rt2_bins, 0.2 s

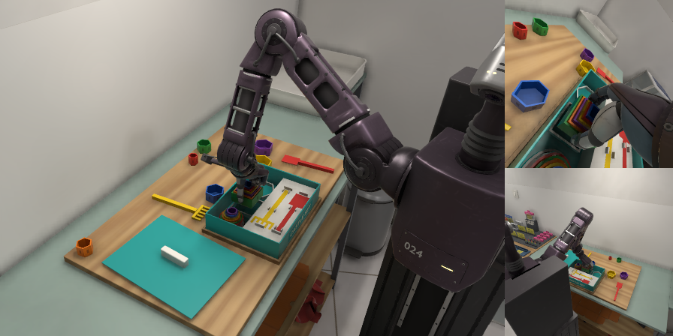R 87 -466 76, 0 0 -100, -97 -25 0, 56, tips 13 5 105, 20 73 105, 5 73 105, -8 34 48, -18 34 44. Base. Camera 745 107 773, -62 -53 -58, -67 74 5

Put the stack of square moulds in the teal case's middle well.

0 128 128 124 128 128 128 125 128 128 128 128 128 128 128 128 128 128 128 128 128 128 128 128 128 128
